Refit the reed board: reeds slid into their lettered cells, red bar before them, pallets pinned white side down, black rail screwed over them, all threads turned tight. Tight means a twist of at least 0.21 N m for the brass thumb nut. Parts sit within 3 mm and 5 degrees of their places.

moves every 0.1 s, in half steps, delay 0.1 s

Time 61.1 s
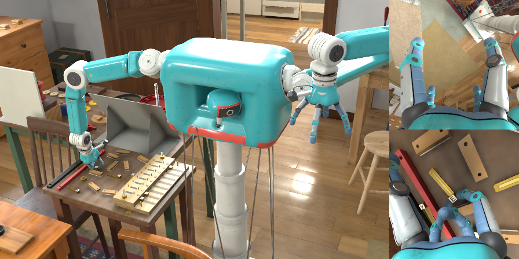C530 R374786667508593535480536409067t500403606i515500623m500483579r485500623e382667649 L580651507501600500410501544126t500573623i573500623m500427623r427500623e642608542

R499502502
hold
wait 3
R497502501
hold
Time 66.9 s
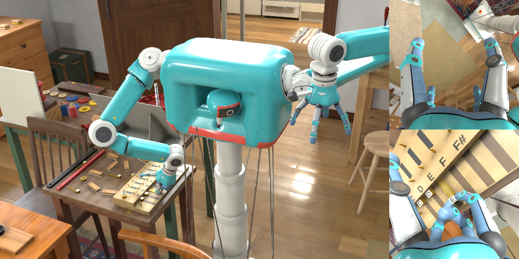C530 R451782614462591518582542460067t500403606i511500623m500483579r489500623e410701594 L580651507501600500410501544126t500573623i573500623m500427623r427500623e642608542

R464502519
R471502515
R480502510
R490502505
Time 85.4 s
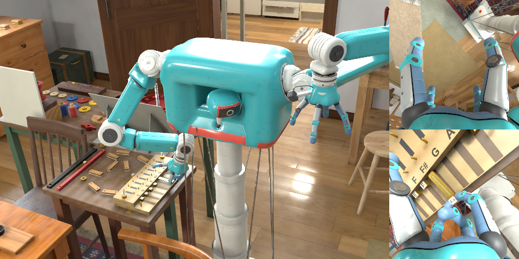C530 R465780626468594515584535459067t500403606i511500623m500483579r488500623e412714619 L580651507501600500410501544126t500573623i573500623m500427623r427500623e642608542

R497514501490500481500e469476508
R496512501491500482500
R492508504495500490500
R487504506
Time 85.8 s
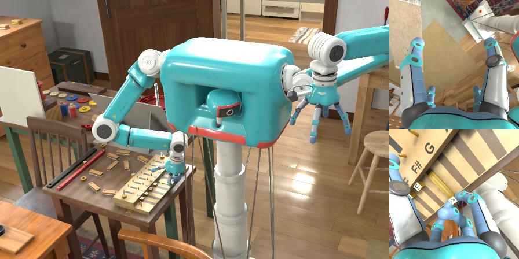C530 R464782626480598509588522458067t500403606i511500623m500483579r488500623e406710621 L580651507501600500410501544126t500573623i573500623m500427623r427500623e642608542

R481502510
R474502514
R464504519
R459504519
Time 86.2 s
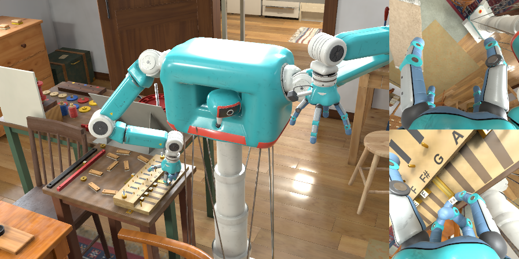C530 R460783628480598509588522458067t500403606i511500623m500483579r488500623e403707624 L580651507501600500410501544126t500573623i573500623m500427623r427500623e642608542

R462502518
R469502516
R476502513
R482500509
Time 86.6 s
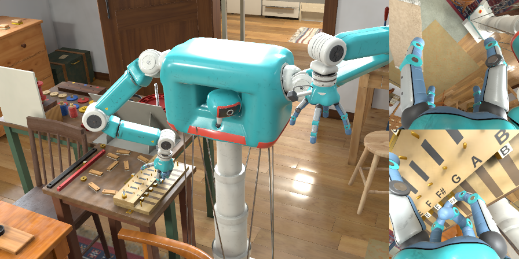C530 R451783633481598509588521458067t500403606i511500623m500483579r488500623e397702628 L580651507501600500410501544126t500573623i573500623m500427623r427500623e642608542

hold
hold
hold
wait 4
Ri506500500r494500500
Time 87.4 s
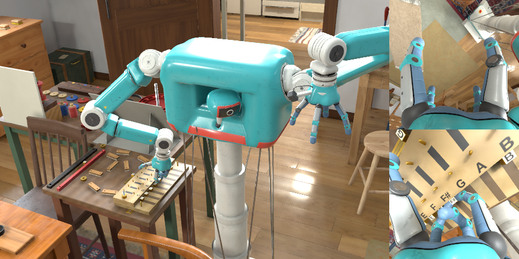C530 R450782633480598509588522458067t500403606i511500623m500483579r489500623e396700629 L580651507501600500410501544126t500573623i573500623m500427623r427500623e642608542

Ri508500499r492500499
Ri508500499r492500499
hold
R500504500i500500501r499500502
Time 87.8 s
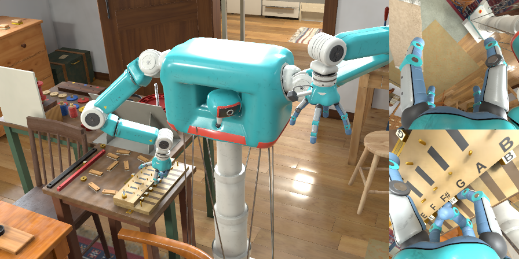C530 R450782633480598509588522458067t500403606i517500622m500483579r483500622e396700629 L580651507501600500410501544126t500573623i573500623m500427623r427500623e642608542

Ri497500501r504500502
Ri496500501r508500500
Rr508500500
Rr504500500
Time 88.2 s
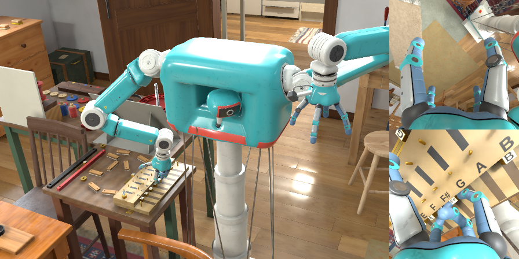C530 R450782633480598509588522458067t500403606i516500623m500483579r486500623e396700629 L580651507501600500410501544126t500573623i573500623m500427623r427500623e642608542

Rr499500500
Rr497500499
Rr494500499
R502498501r495500499
R502480501r498500500
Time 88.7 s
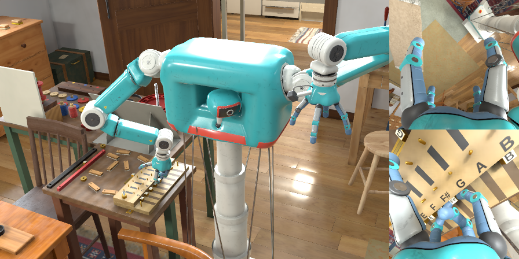C530 R450783633480598509588521458067t500403606i515500623m500483579r486500623e396700629 L580651507501600500410501544126t500573623i573500623m500427623r427500623e642608542

R500458500r501500501e484480497
R492444506500506500500e476468502
R481440512502516501500r502500500
R471460517503540503500
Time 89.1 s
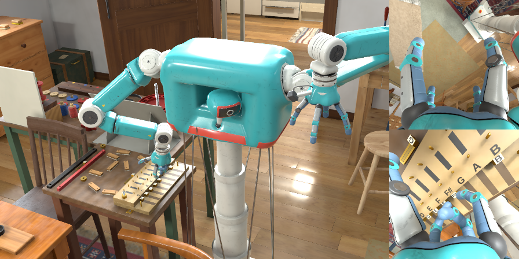C530 R450774634481598509587521456067t500403606i515500623m500483579r484500624e393696629 L580651507501600500410501544126t500573623i573500623m500427623r427500623e642608542

R465482521504566506500
R467496522506578506500
R465502520507580505500e480448544
R465504520509582503500e480442539
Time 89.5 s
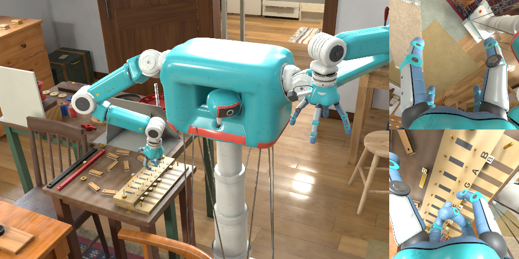C530 R443768638484597520560526425067t500403606i515500623m500483579r485500623e388686639 L580651507501600500410501544126t500573623i573500623m500427623r427500623e642608542

R465504520509582503500e483440541
R465504520509580503500e485438543
R465504521508580501500e490436541
R465502521509582499500
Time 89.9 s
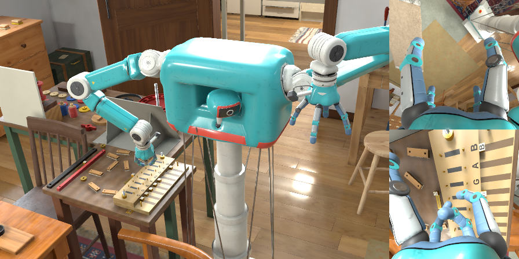C530 R436768643498595532506532406067t500403606i515500623m500483579r485500623e384675648 L580651507501600500410501544126t500573623i573500623m500427623r427500623e642608542

R465502521510582497500
R465504521508580496500
R467504522506580494500
R469508523506580494500
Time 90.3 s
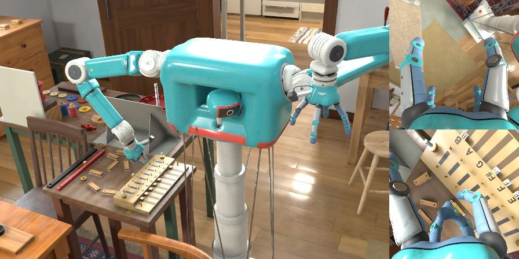C530 R429768647521592533451539422067t500403606i515500623m500483579r485500623e383662656 L580651507501600500410501544126t500573623i573500623m500427623r427500623e642608542

R469516521506580494500
R472532520505572493500
R477546517502560494500
R488550511501534496500
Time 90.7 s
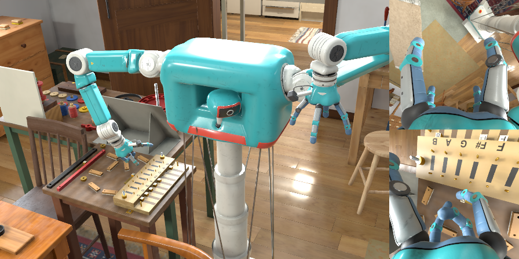C530 R422772652540590518418544463067t500403606i515500623m500483579r485500623e384657660 L580651507501600500410501544126t500573623i573500623m500427623r427500623e642608542

R497542503
R500526500
R500510500500500500500
hold
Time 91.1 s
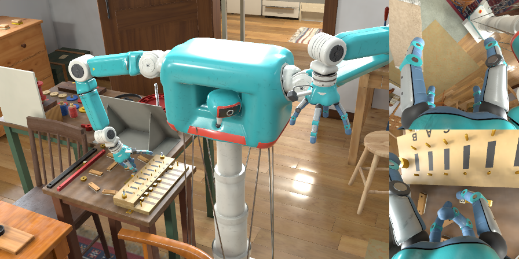C530 R421779653544589512415546476067t500403606i515500623m500483579r485500623e385664660 L580651507501600500410501544126t500573623i573500623m500427623r427500623e642608542

hold
R500516500
R499532497
R499536497501502503500
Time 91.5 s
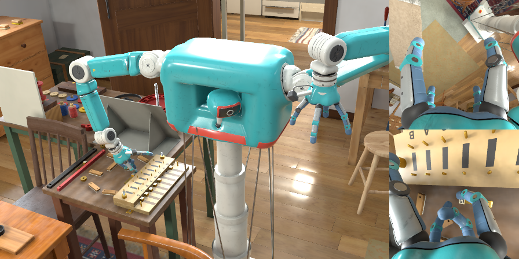C530 R421782652544589512415546476067t500403606i515500623m500483579r485500623e385665660 L580651507501600500410501544126t500573623i573500623m500427623r427500623e642608542

R498532499
R492520504500500500500
R487508508
R481502510
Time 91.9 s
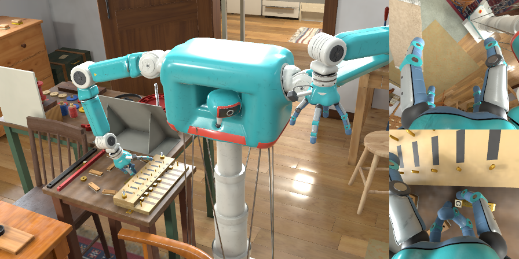C530 R419787653544589512414545476067t500403606i515500623m500483579r485500623e386670659 L580651507501600500410501544126t500573623i573500623m500427623r427500623e642608542

R483498511
R490484505e494472500
R498470499500496500500
R503472497499470502500
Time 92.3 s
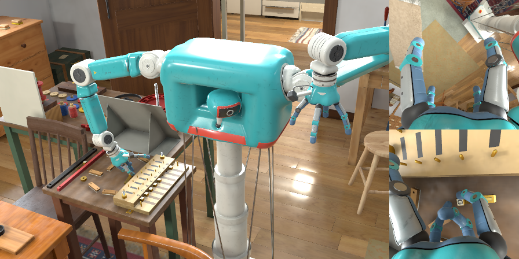C530 R417785654544589512414545476067t500403606i515500623m500483579r485500623e386668660 L580651507501600500410501544126t500573623i573500623m500427623r427500623e642608542

R505482498499442504500
R501492496496420505500
R501498498496408505500
R501500498494406504500
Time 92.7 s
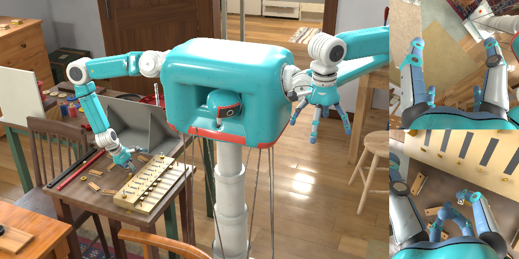C530 R417780654531591528433542439067t500403606i515500623m500483579r485500623e384665656 L580651507501600500410501544126t500573623i573500623m500427623r427500623e642608542

R501500498495410502500
R503500499495412502500
R503500499493414502500
R503500499494414500500
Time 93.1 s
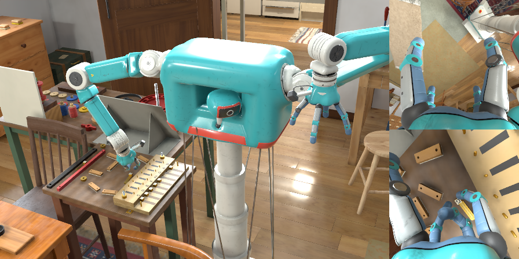C530 R417780654506592538486538409067t500403606i515500623m500483579r485500623e384668652 L580651507501600500410501544126t500573623i573500623m500427623r427500623e642608542

R502500501494414500500
R502500501494414498500e500510489
R502500501494414498500
R500498500494416498500
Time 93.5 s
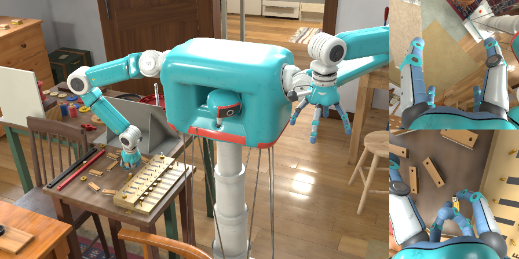C530 R417779654484594530545534418067t500403606i515500623m500483579r485500623e384672650 L580651507501600500410501544126t500573623i573500623m500427623r427500623e642608542

R501500503495416496500
R499500502496414494500
R499502502498414495500
R497504501498412495500e502492518
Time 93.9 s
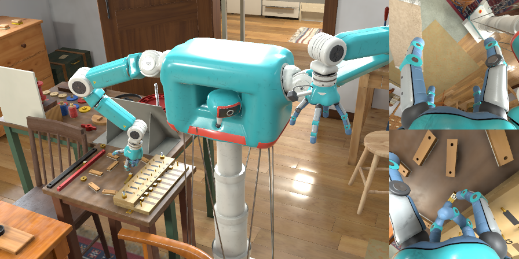C530 R417779654473595512587530461067t500403606i515500623m500483579r485500623e385674651 L580651507501600500410501544126t500573623i573500623m500427623r427500623e642608542

R497506501498408493500e504484531
R497504503500404494500e503478533
R497504501500400494500e501474528
R497506501503400492500e498468523
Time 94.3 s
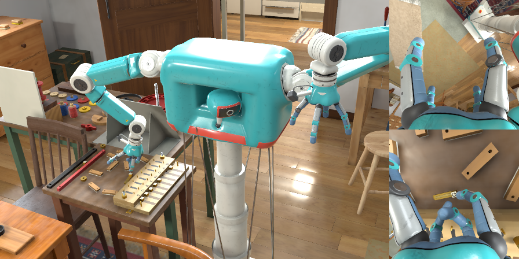C530 R417779654475597493593526527067t500403606i515500623m500483579r485500623e385673655 L580651507501600500410501544126t500573623i573500623m500427623r427500623e642608542

R498506499505402493500e500470519
R496506499503416497500
R497506501501432496500
R496506501503440497500e498480506
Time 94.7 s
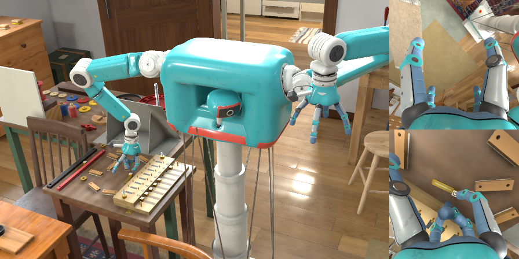C530 R416780653486598483561522576067t500403606i515500623m500483579r485500623e385668659 L580651507501600500410501544126t500573623i573500623m500427623r427500623e642608542

R498506499503446499500
R498504499503466499500
hold
hold
